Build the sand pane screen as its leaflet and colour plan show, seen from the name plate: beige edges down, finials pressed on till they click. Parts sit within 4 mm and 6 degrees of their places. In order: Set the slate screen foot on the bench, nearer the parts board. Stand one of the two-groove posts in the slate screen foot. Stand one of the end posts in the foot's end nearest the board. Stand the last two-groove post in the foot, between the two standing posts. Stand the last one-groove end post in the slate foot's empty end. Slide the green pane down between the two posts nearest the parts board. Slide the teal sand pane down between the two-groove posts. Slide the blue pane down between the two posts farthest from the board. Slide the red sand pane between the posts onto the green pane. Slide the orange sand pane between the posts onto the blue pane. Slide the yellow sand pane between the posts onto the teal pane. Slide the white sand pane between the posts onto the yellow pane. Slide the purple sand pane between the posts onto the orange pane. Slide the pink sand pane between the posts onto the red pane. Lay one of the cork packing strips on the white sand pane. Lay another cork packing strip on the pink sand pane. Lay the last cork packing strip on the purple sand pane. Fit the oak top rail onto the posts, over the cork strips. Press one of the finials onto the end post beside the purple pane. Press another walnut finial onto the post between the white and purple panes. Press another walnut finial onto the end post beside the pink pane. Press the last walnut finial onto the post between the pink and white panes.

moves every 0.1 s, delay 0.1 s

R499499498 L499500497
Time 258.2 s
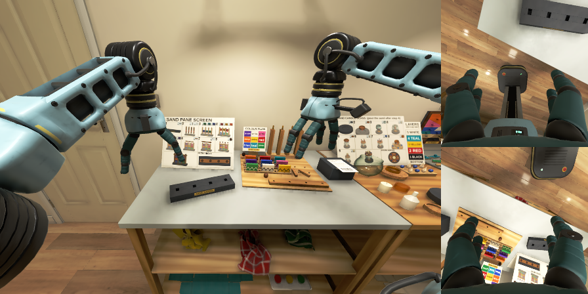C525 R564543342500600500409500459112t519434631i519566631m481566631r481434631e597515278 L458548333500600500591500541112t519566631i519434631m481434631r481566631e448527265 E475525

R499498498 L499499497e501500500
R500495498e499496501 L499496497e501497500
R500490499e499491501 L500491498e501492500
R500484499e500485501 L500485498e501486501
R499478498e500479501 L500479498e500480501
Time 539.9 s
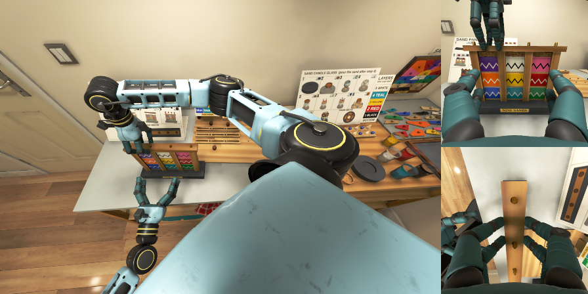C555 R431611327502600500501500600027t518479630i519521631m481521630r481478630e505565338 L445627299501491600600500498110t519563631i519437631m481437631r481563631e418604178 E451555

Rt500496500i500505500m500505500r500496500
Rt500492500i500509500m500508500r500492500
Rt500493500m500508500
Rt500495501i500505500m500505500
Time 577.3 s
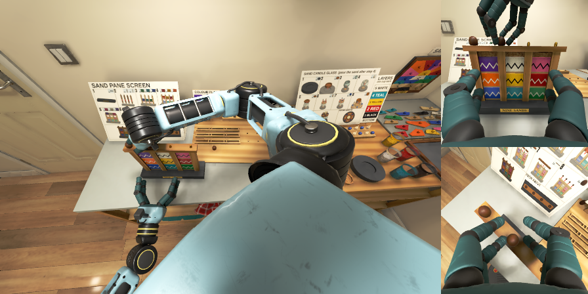C555 R435606330459581542572500570030t518476631i519523631m481524631r481479630e524572342 L445627299502491600600500498110t519563631i519437631m481437631r481563631e418604178 E451555

R500499499m500499500
R500493499r500493502
R501484500
R503474501500500499500r500498501
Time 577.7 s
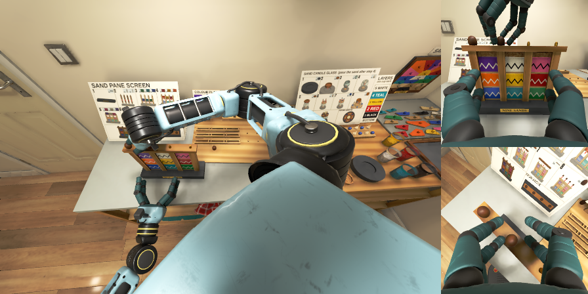C555 R435605330459581542572500570033t518475631i519524631m481525631r481474631e524572342 L445627299501491600600500499110t519563631i519437631m481437631r481563631e418604178 E451555

R511471503498502498500r500503500
R524477509495504496500
R538487516492507493500
R552498523489510490500r500502499
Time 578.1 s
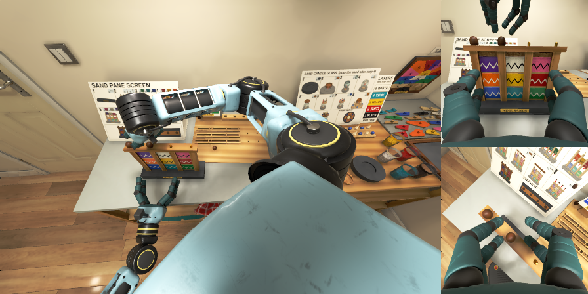C555 R438598331461583541573500569033t518475631i519524631m481525631r481473632e525569343 L445627299502491600600500498110t519563631i519437631m481437631r481563631e418604178 E451555

R562507528486512488500
R566517531484513487500
R566527530483513487500
R563538529482514487500
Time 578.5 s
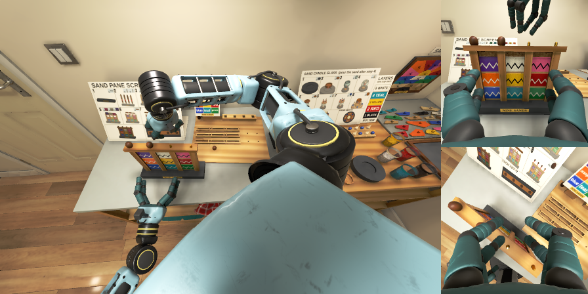C555 R455599339475591533580500560033t518475631i519524631m481525631r481475631e539566345 L445627299502491600600500498110t519563631i519437631m481437631r481563631e418604178 E451555

R558548526481514487500
R552556524481514488500
R547562521481514489500
R542566519481514490500
